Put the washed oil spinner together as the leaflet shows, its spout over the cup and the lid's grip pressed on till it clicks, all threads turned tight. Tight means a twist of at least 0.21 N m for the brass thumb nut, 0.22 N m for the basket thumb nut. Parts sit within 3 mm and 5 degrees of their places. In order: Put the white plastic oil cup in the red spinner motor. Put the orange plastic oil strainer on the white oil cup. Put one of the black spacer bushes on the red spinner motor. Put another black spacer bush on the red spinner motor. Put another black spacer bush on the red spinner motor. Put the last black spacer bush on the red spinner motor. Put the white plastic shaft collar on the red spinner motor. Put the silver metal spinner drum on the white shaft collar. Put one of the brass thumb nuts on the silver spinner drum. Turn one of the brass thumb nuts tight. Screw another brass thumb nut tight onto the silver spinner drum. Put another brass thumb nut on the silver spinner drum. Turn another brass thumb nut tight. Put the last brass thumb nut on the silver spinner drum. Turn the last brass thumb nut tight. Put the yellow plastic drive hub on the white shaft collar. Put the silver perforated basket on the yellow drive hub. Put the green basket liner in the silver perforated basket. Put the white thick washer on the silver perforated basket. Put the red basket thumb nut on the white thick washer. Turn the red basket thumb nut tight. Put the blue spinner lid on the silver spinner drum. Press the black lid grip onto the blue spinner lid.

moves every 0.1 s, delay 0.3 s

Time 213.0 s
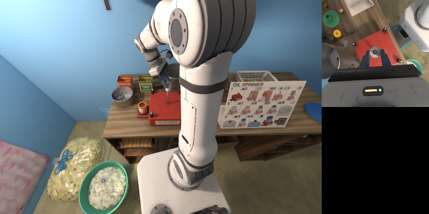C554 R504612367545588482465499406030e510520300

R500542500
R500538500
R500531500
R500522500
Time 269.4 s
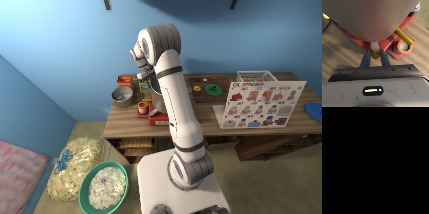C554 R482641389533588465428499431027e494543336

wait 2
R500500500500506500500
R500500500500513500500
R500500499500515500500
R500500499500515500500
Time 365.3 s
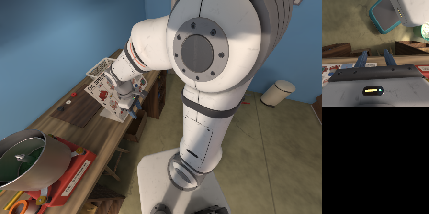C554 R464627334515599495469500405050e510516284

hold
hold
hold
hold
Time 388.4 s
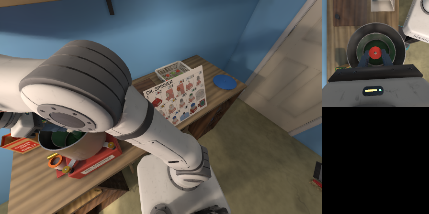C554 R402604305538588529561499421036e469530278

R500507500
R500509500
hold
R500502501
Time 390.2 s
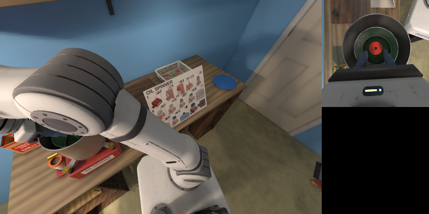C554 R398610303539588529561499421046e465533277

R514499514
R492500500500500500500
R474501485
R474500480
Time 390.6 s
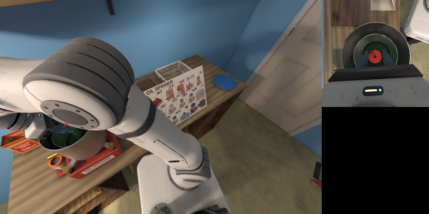C554 R405609307538588529562499421039e471529278

R488501485
R508500500
R525499516
R526499521
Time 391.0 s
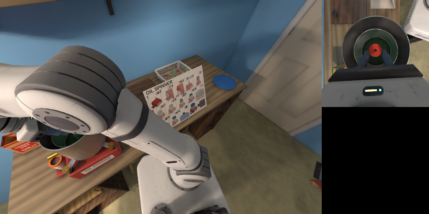C554 R399609303538588529562499421038e466532278

R514499514
R492499500
R474500485
R474500480
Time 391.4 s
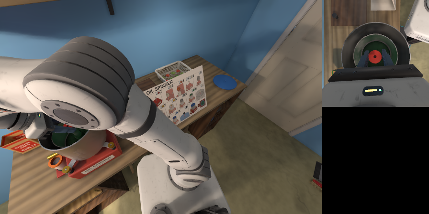C554 R405610307538588529562499421038e471529278

R487501485
R508501499
R526499515
R527499521
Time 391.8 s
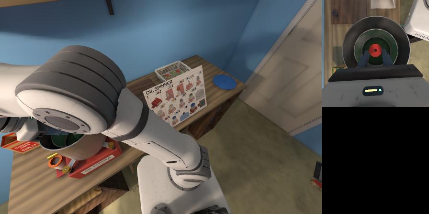C554 R399609303538588529562499421038e466532278

R513498515
R492498500
R474501485
R475501479
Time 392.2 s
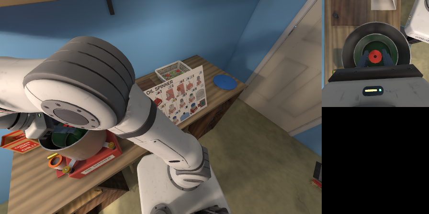C554 R405610307538588529562499421038e471529278

R488501485
R507500500
R525499516
R526499521
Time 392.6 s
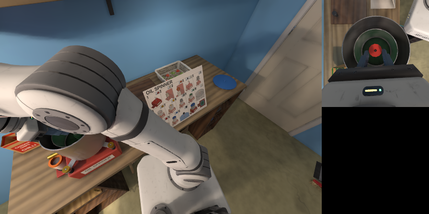C554 R399609303538588529562499421038e466532278

R514499514
R492499500
R474501485
R474501480
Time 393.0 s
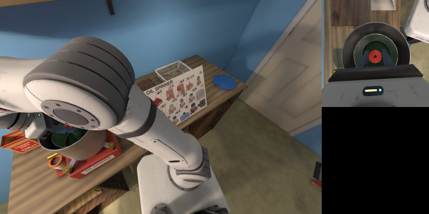C554 R405609307538588529562499421038e471529278

R488501485
R508500500
R526499515
R526499521
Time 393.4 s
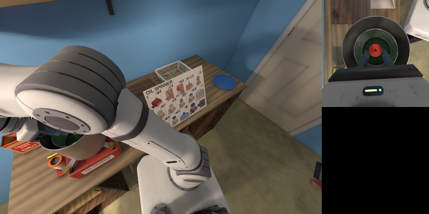C554 R399609303538588529562499421038e466532278

R513499515
R493499500
R475500484
R475500479
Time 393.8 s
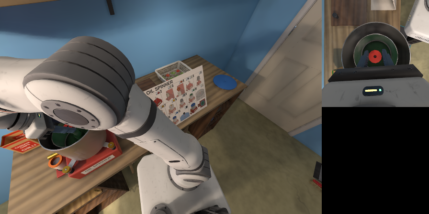C554 R405610307537588529562500421039e471529278

R487501485
R509500499
R526498515
R526499521
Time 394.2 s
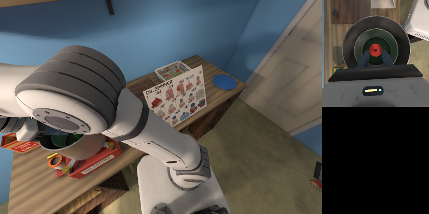C554 R399609303538588529562499421038e466532278

R514499515
R492499501
R474500485
R474500479
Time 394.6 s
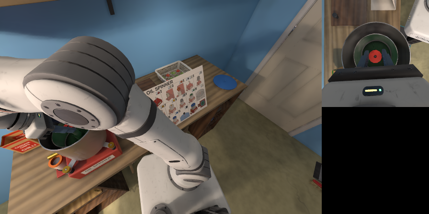C554 R405610307538588529562499421038e471529278

R488501485
R508501500
R525499516
R526499521
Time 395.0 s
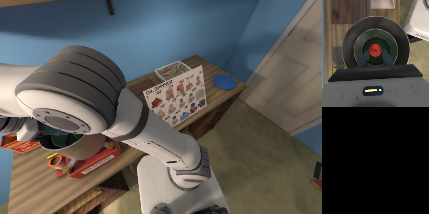C554 R399609303538588529562499421038e466532278

R514499514
R492499500
R474500485
R474500480
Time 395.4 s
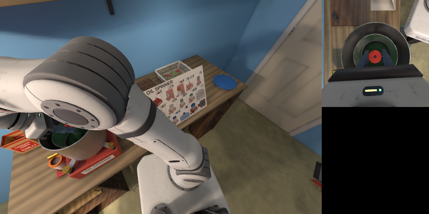C554 R405610307538588529562499421038e471529278

R487501485
R508501499
R526498515
R527498521
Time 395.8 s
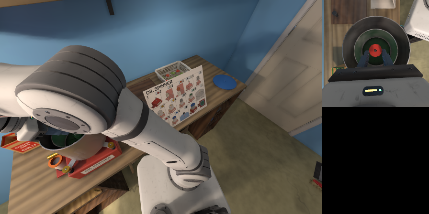C554 R399609303538588529562499421038e466532278

R514498515
R492499500
R474501485
R474501479
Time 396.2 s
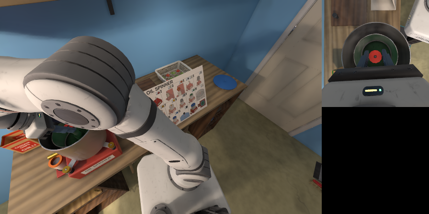C554 R405610307538588529562499421038e471529278

R487501485
R508500500
R526499515
R526499521
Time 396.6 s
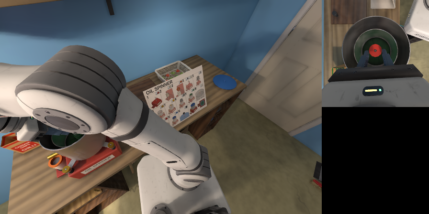C554 R399609303538588529562499421038e466532278

R514499514
R498499503
R489501494
R491500491
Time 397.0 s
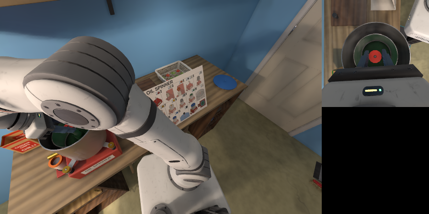C554 R405610307538588529562499421038e471529278

hold
R498500498
hold
hold
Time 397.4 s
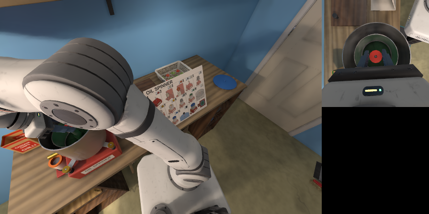C554 R403609306538588529562499421038e469530278

R490500494
R482500489
R487500489
R501500494
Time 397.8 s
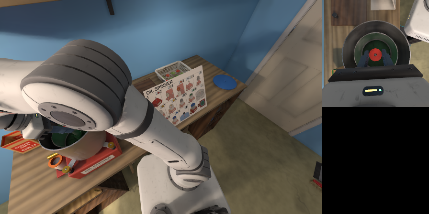C554 R403609306538588529562499421038e469530278

R519499508
R528499520
R521499519
R505499509
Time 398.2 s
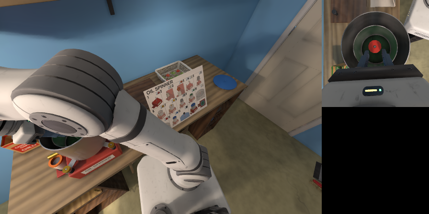C554 R399609302538588529562499421038e466532277

R482500492
R472501480
R479500482
R497500491
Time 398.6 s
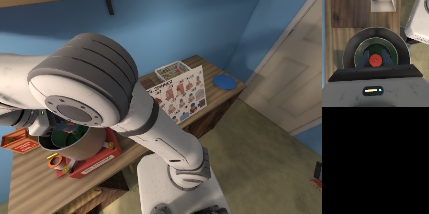C554 R405609308538588529562500421038e471529279

R518499507
R528499520
R522500520
R506499510
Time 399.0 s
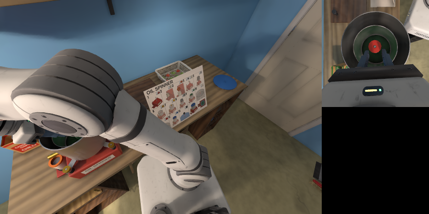C554 R399609302538588529562499421038e466532277

R483500492
R472501480
R478501480
R496501490
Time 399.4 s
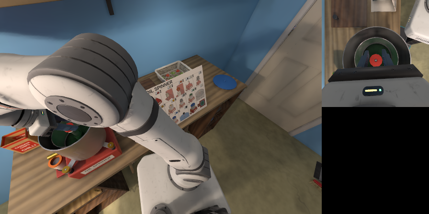C554 R405609308537588529562500421038e471529279

R518499507
R528498520
R525498522
R511499513
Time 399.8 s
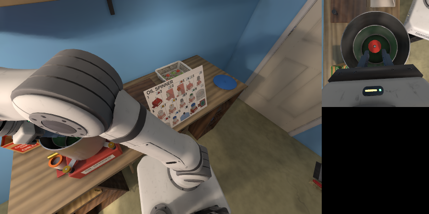C554 R399610302539588529562499421038e466532277

R494501498
R489501490
R493499492
hold
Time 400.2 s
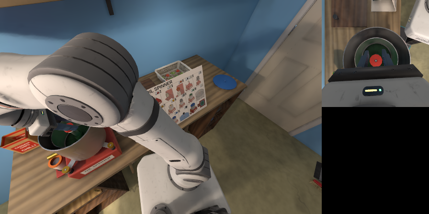C554 R405609308537588529562500422038e471529279

hold
R501500500
R500500500500500500486
hold
